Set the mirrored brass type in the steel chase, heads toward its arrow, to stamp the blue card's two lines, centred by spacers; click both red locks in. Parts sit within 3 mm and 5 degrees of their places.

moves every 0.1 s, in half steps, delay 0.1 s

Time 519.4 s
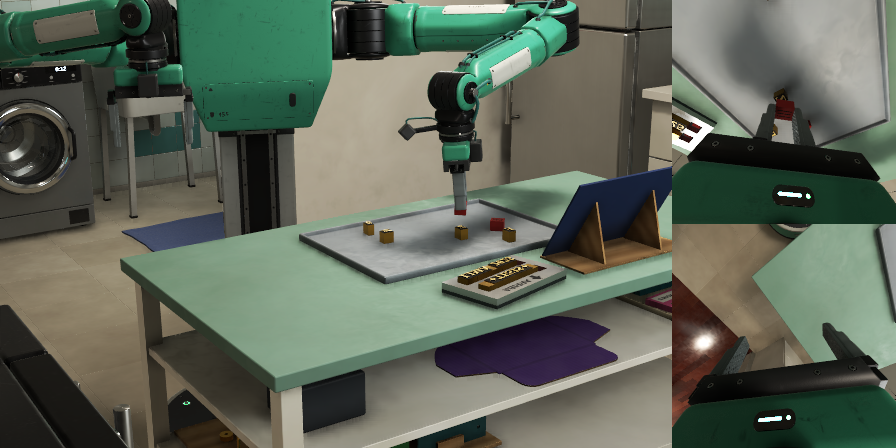C517 R421595673499600500599501513110e338553712 L558635704507600505511495599025e609559774

L555498393503444505500e468502432
L555500393502444506500e463506429
L553500395502446506500e457512428
L551500399502448506500e453514428
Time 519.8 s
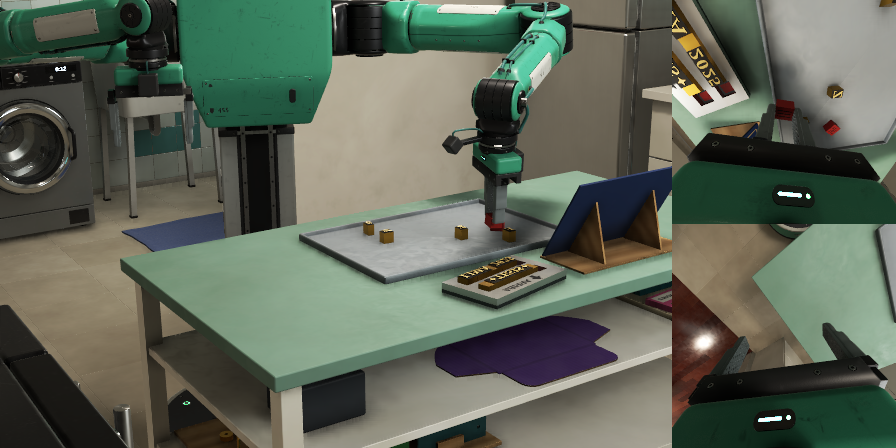C517 R421595673499600500599501513110e338552712 L570635681499599511469490595025e603559760

L549502405499452506500e448518429
L541508418498458504500e446522430
L531516437500466503500e447522442
L520526462498480501500
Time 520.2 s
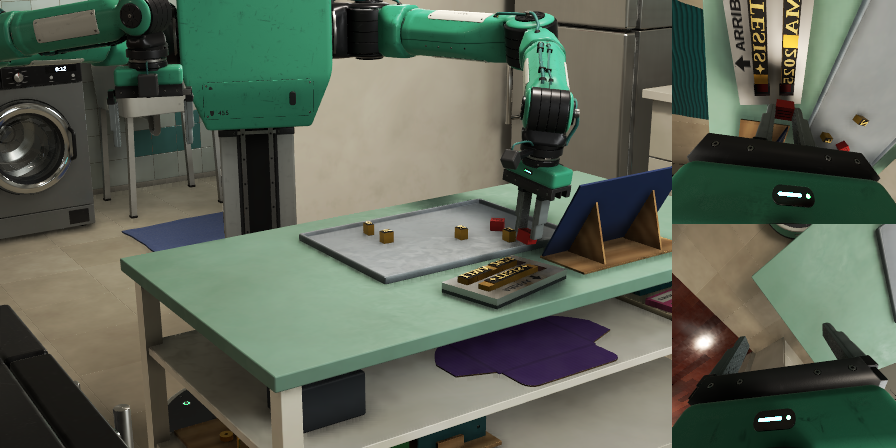C517 R421595673499600500599501513110e338553712 L581636659490599510438486577025e592562746

L509528482497490500500
L502520496
hold
hold
